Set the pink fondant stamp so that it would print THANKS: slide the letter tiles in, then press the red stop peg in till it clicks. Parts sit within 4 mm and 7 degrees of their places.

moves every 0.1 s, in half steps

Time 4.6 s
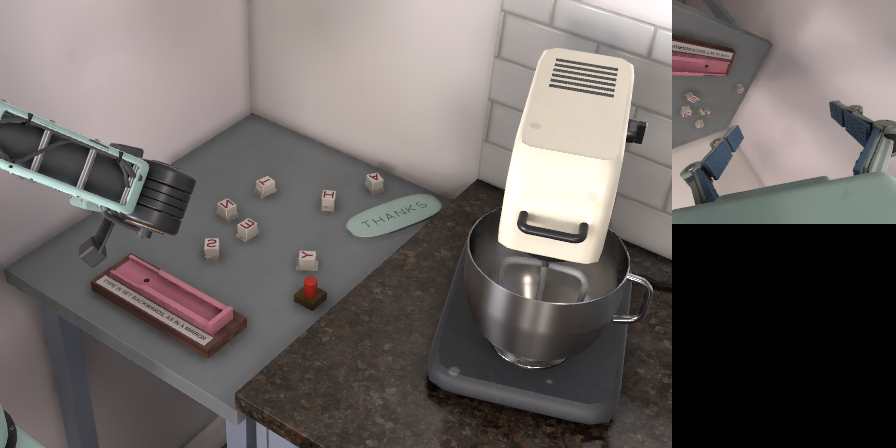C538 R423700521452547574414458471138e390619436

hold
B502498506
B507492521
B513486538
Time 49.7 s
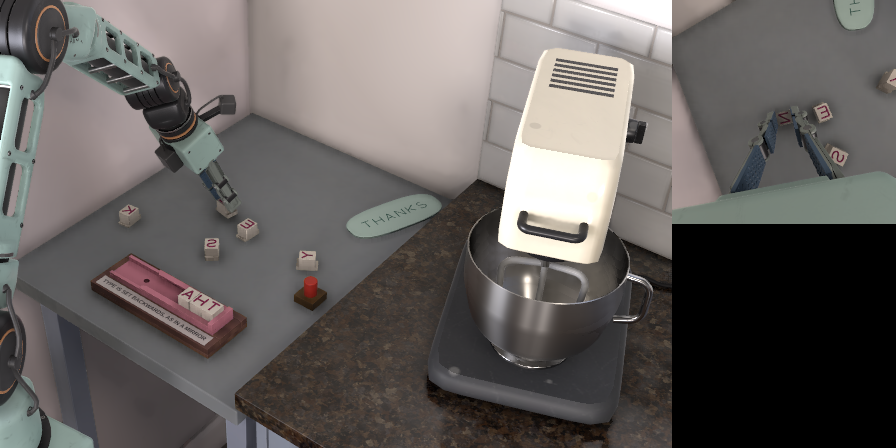C538 R459757593531591528568500426025e414640508

R483458469491468506500
R475456455490452509500
R470462448488444509500
R467472445489440505500
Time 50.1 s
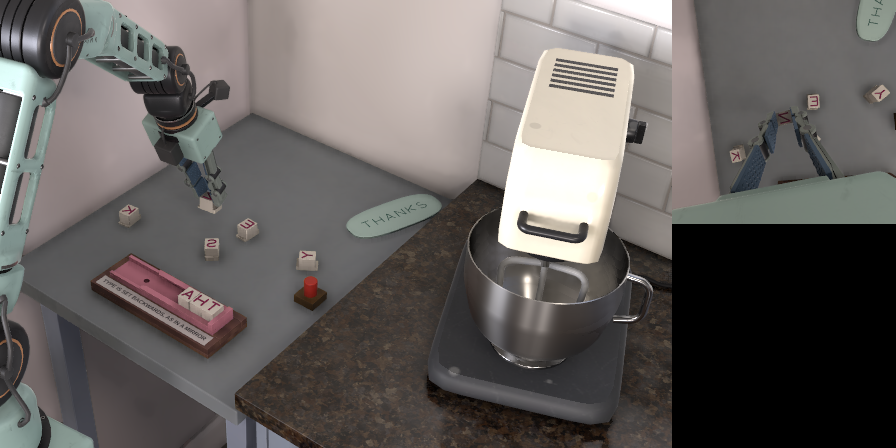C538 R454748583515594530589500455025e422632494

R467480447491440505500
R467486445490440503500
R467488445492438502500
R465492445496438501500
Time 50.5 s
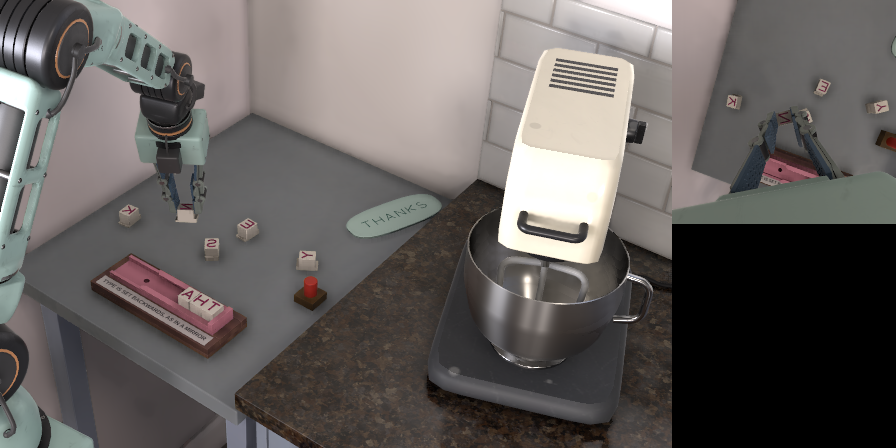C538 R446745571500596529600500500025e427628482

R467494445500440500500
R467498445501440502500
R467500445503440503500
R467502447505438505500
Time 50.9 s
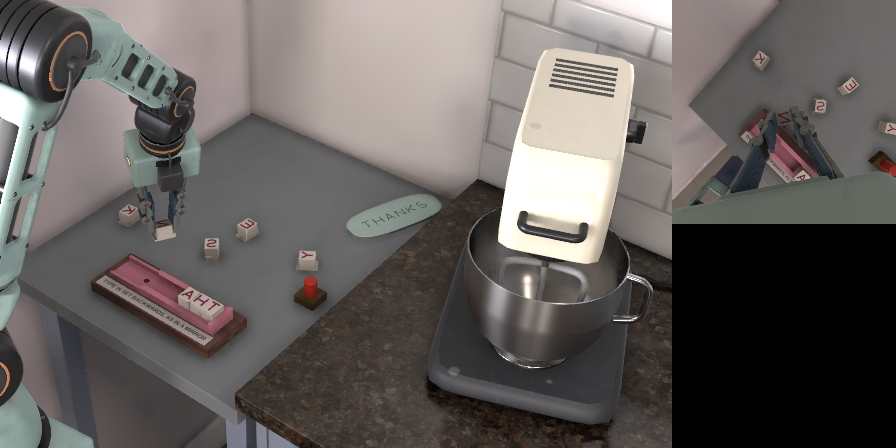C538 R439744559486595528590500544025e429625471

R467504447508438506500
R470510448509442510500e536506465
R473518453509448510500e549514472
R481518466506462509500e543514484
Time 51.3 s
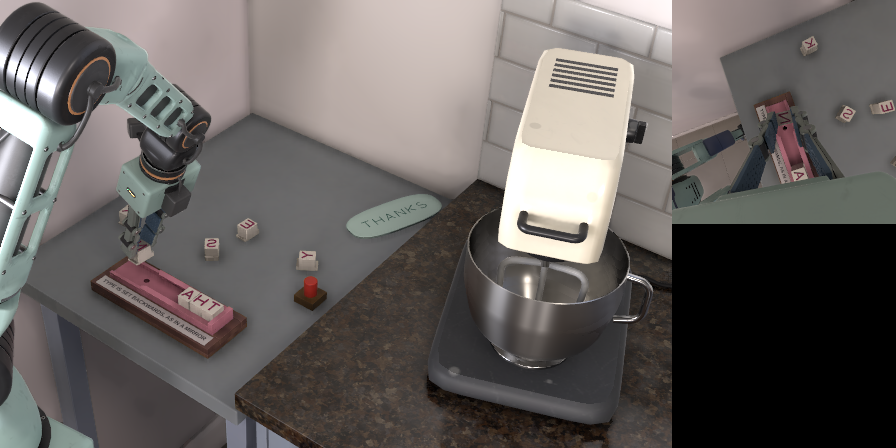C538 R432746548469591526565500576025e435626464

R490514484503480505500e526510497
R497510495501492502500
hold
R500500500
hold
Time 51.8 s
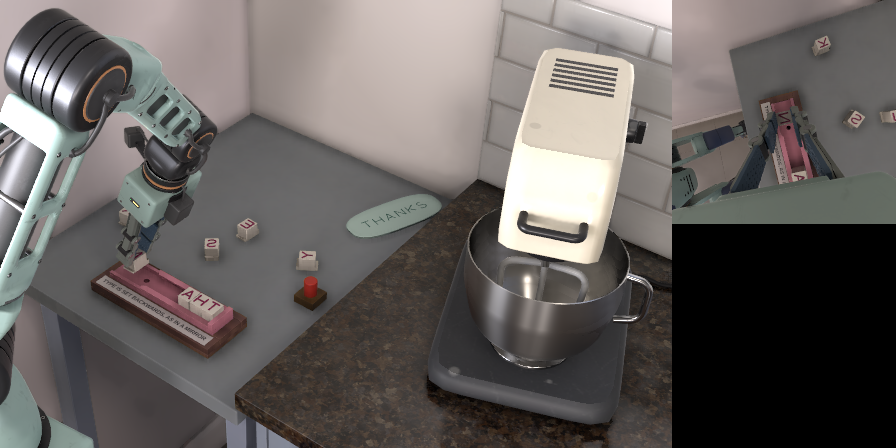C538 R432748547466591525560500580025e439627464

hold
hold
R501506498501500502500
R503512495503500503500
R505514495503500503500
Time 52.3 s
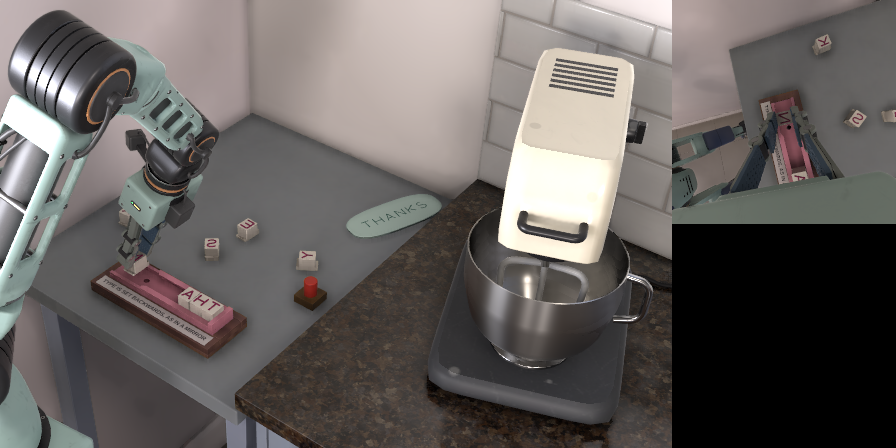C538 R432749547465590526560500580025e441628463

R503512495
R503510497
R504510499
R504512501
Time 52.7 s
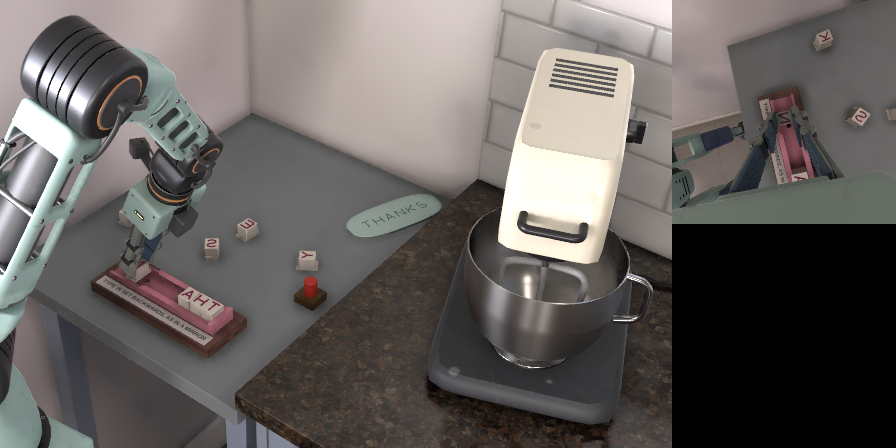C538 R433751546464590526560500580025e443629464

R504512499
R509510494
R515510488
R524510481
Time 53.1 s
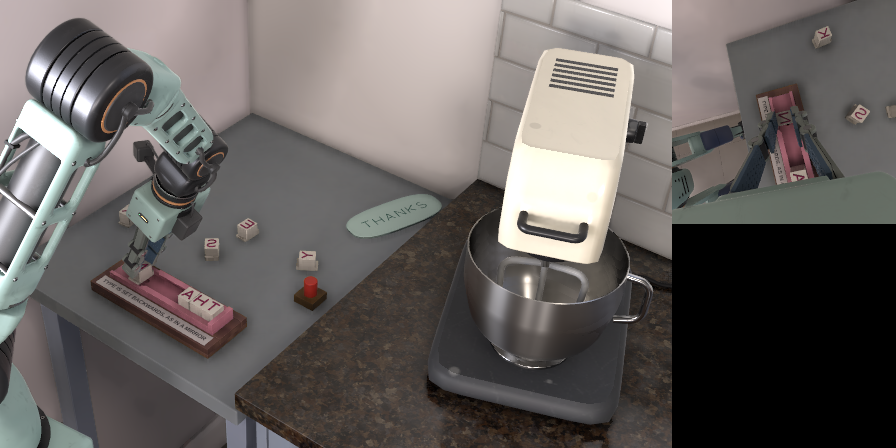C538 R434752545464589527560500580025e444630463

R534510474
R544510463
R555504456
R557500456
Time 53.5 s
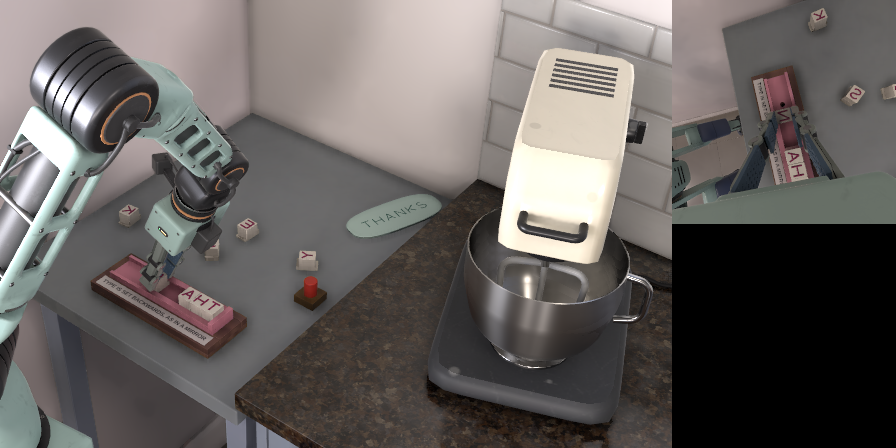C538 R443753538464589527560500580025e446630458

R538500471
R522500482
R513500488
hold
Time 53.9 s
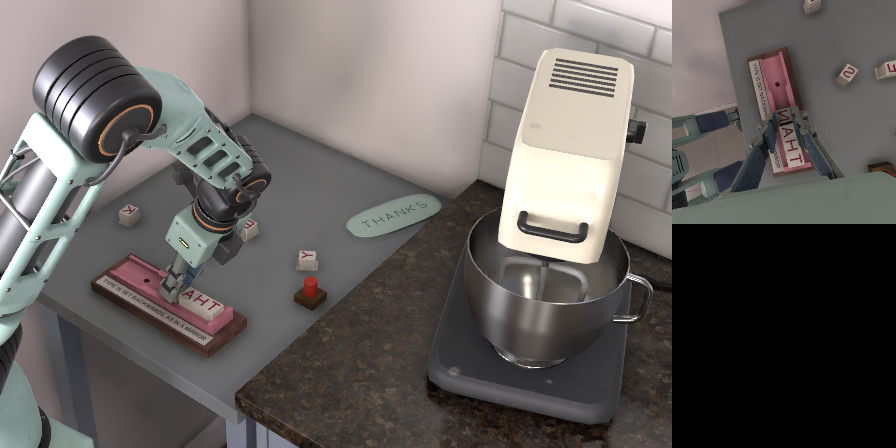C538 R449753534465590527560500580024e447630456

hold
hold
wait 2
R499500498501500502519
hold
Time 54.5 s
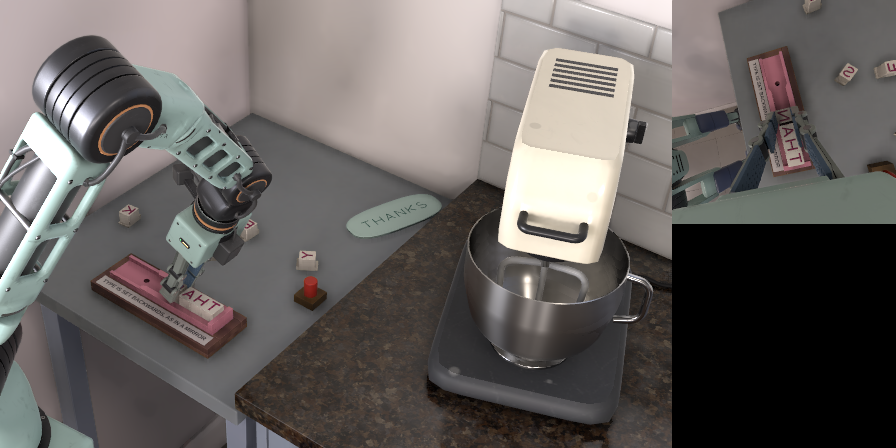C538 R449753534464589527560500580026e447630455

hold
hold
hold
hold
R501494502
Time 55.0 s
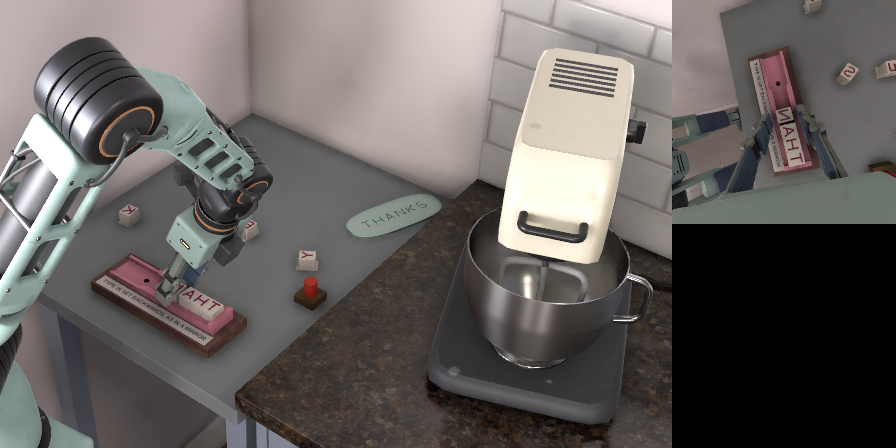C538 R449753533464589527560500580044e447630455

R499484504
R491472521500498500500
R478460549500496500500
R467460577501496502500
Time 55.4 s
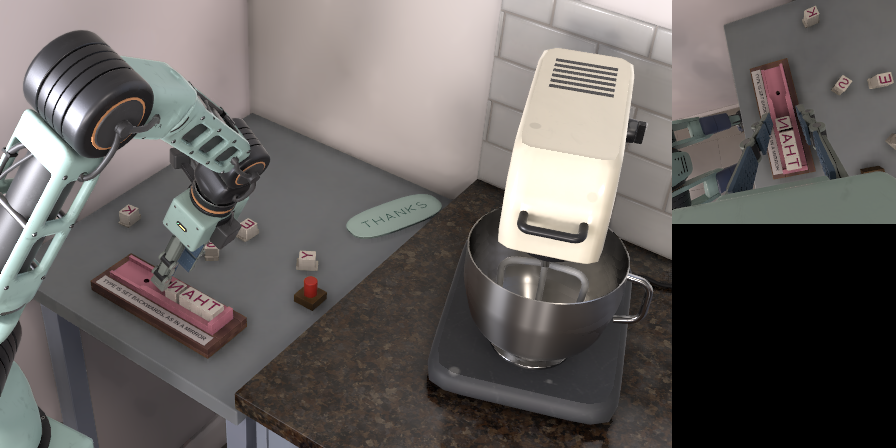C538 R447747539464589527559500581044e444629457

R459470596501494502500
R456484605502494501500
R452494608503494503500
R452504606503494503500
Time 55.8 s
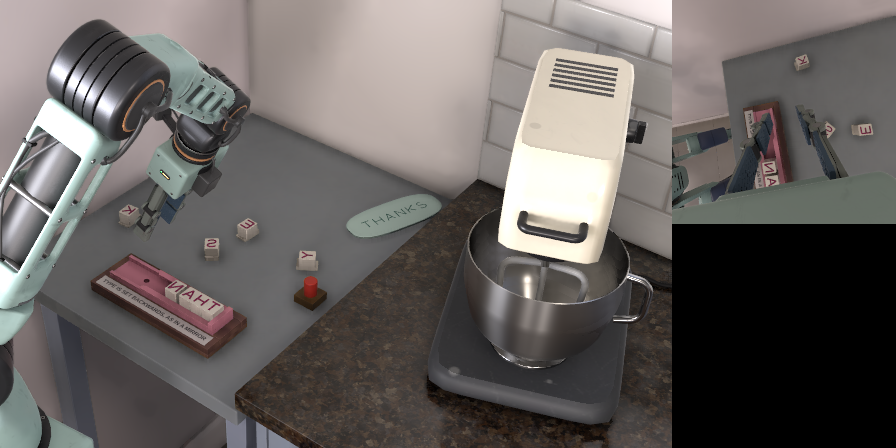C538 R437743561461589525555501583044e448633470

R452514608503494503500
R456524599504494501500
R462536583504496501500
R472536559504498501500
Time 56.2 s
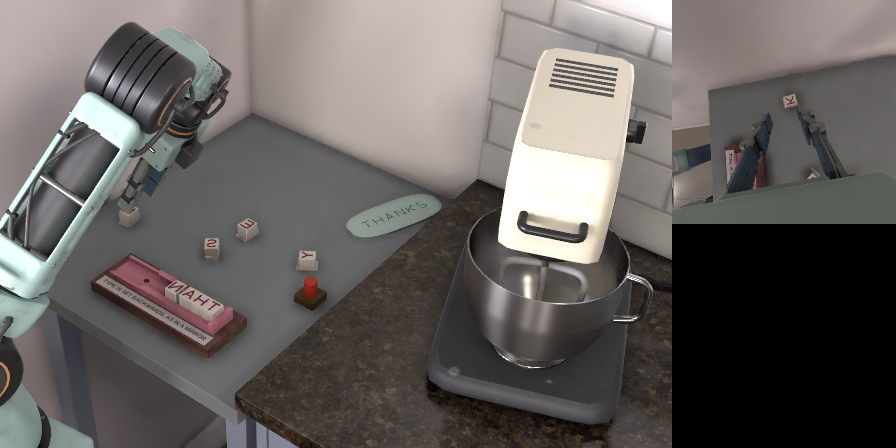C538 R427748582458588524551501586044e452643488

R487528530
R498516507502500499500
R500506500
hold
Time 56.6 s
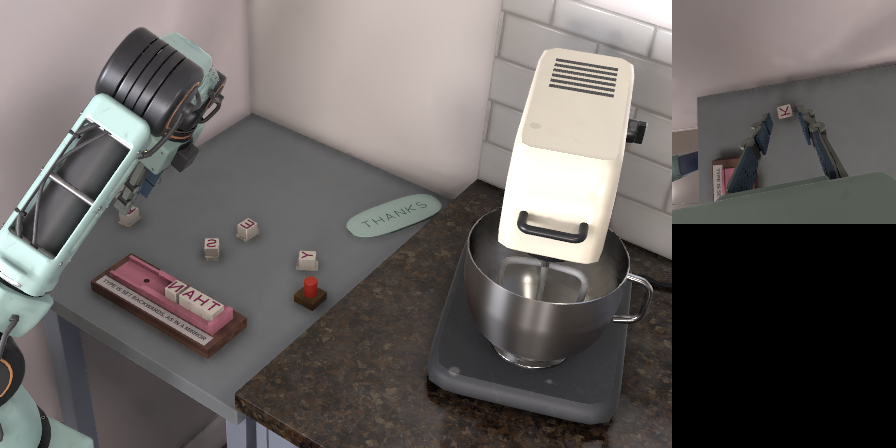C538 R425752586458587524551501586044e453647492

hold
hold
hold
R497506503
R493512506
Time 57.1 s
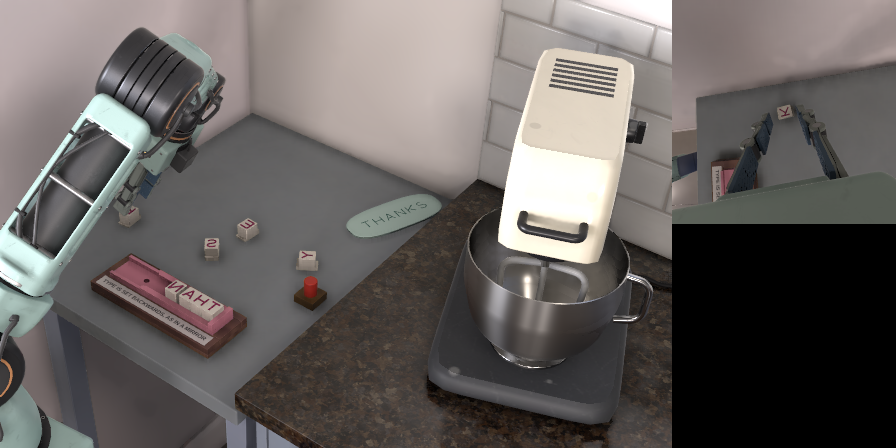C538 R425753586458587524551500586044e453647493

R489518507
R488520507
R489520507
R493516504
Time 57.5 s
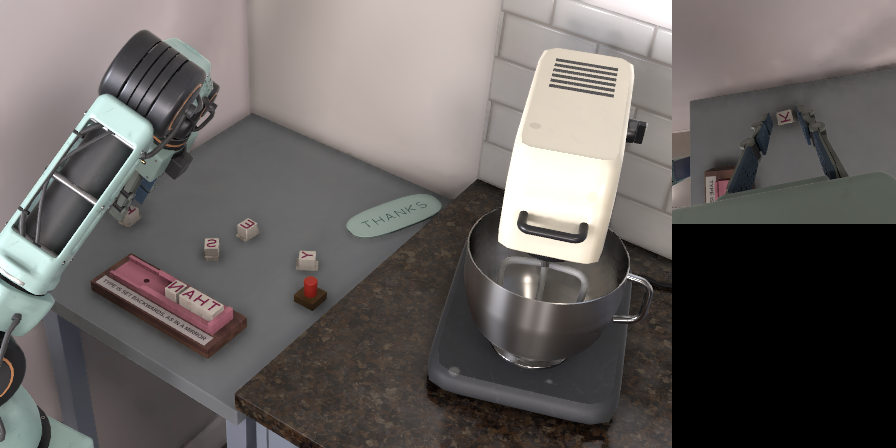C538 R422757588458587524551501586044e453649495

R495510503
R497506503
hold
hold
hold
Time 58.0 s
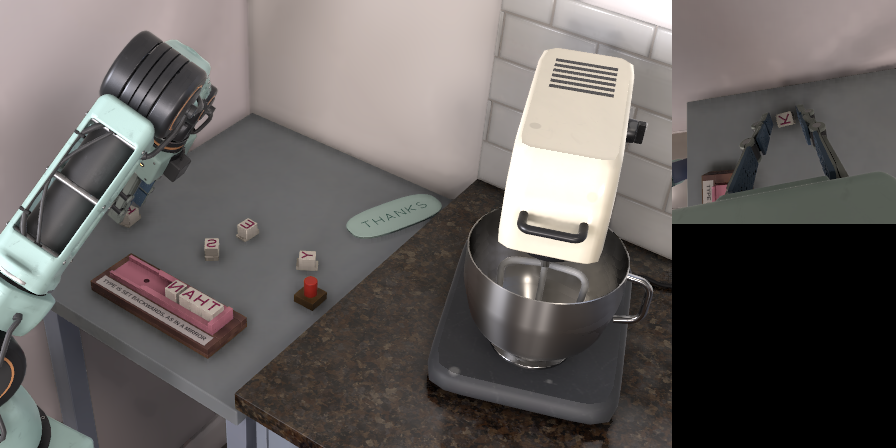C538 R422758588458587524551500586044e453650496

hold
hold
R500500500500500500475
hold
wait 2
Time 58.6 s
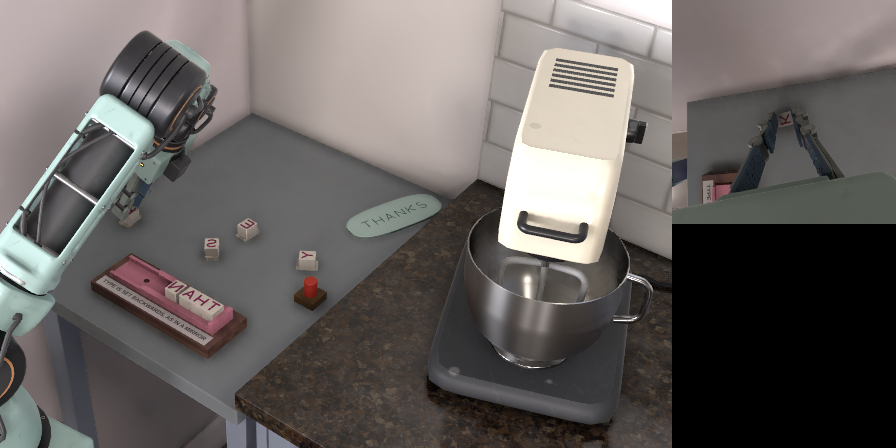C538 R422758588458587524551500586025e453650496

hold
hold
hold
R500500500500500500490
R501494498
